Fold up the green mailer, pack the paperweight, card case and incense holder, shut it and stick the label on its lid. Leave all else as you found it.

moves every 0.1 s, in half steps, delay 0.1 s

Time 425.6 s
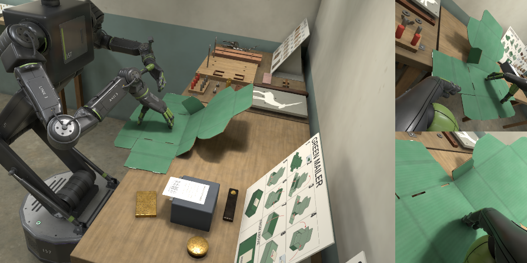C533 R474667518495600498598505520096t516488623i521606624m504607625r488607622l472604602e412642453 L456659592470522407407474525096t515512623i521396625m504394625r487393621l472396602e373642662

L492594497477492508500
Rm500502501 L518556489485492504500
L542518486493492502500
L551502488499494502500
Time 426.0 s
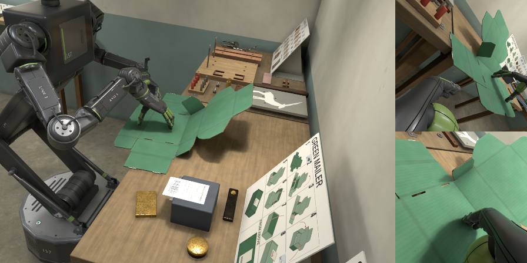C533 R474667518495600498598505520096t516488623i521606624m504607625r488607622l472604602e413642453 L457674591475507404406475523096t515512623i521396625m504394625r487393621l472396602e374652653

L551500488499494502500
L551500488497492500500
L551500488497492500500
L551500488499494502500
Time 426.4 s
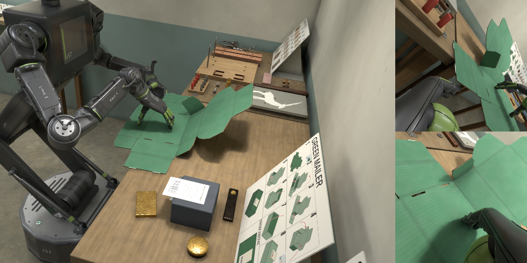C533 R474667518495600498598505520096t516488623i521606624m504607625r488607622l472604602e413642453 L467674589479505402405474519096t515512623i521396625m504394625r487393621l472396602e379654651

L544490488499494502500
Rm500502501 L527458490
L510428490e507474535
L503418485508502499500
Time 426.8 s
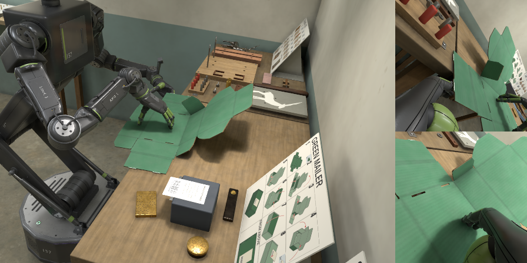C533 R474667518495600498598505520096t516488623i521606624m504607625r488607622l472604602e413642453 L475670587482503402405474516096t515512623i521396625m504394625r487393621l472396602e386656651

L494420478514504498500i500498499
L477426471517504497500i501498499
Rm501502501 L466434462518504496500
R498522496 L468440452518506496500i501497499
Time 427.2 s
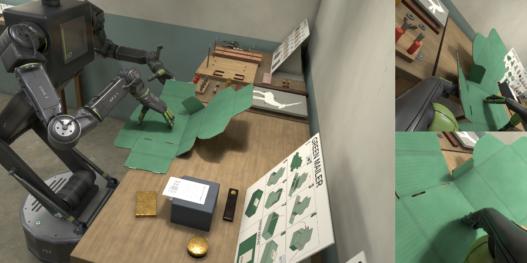C533 R474667518495600498598505520096t516488623i521606624m504606625r488607622l472604602e413642453 L471651582480515403405474515096t515512623i520396625m504394625r487393621l472396602e388642665

L481444441520508497500i501497499
L496450430520508497500i501497499
Rm500501502 L504458424520506497500e594478504
L500472418517504497500i501498499e586518474
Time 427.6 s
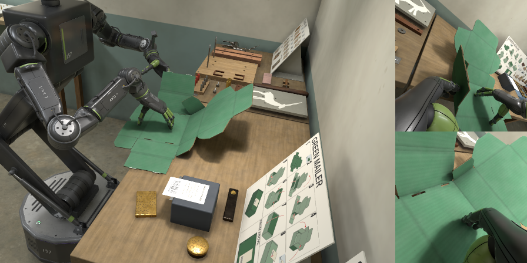C533 R474668518495600498598505520096t516488623i521606624m504607625r488607622l472604602e413642453 L467642571476528407405474516096t515512623i521394624m504394625r487393621l472396602e399633671

L497486416514504498500e577548450
L494494414513504499500i501498499e574562430
L495496422513502499500e563554427
L499498454e536528454
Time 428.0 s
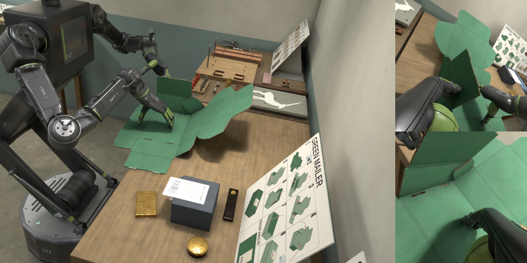C533 R474667518495600498598505520096t516488623i521606624m504606626r488607622l472604602e413642453 L465638552474540412405474516096t515512623i521396625m504393625r487393621l472396602e420644657

Li500497499e509508487
Rm500502501 Li500498499
hold
hold
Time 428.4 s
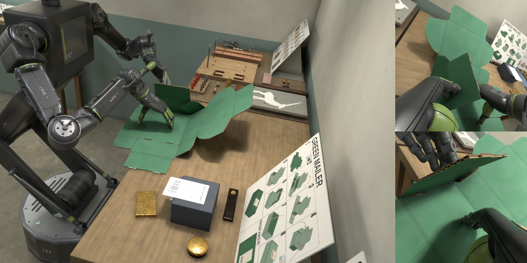C533 R474667518495600498598505520096t516488623i521606624m504606626r488607622l472604602e413642453 L465638549474542413405474515096t515512623i522396625m504393625r487393621l472396602e421645656

hold
L506504539497502498500
L508506580492504494500m499501501
Rm499502500 L509510596489504495500
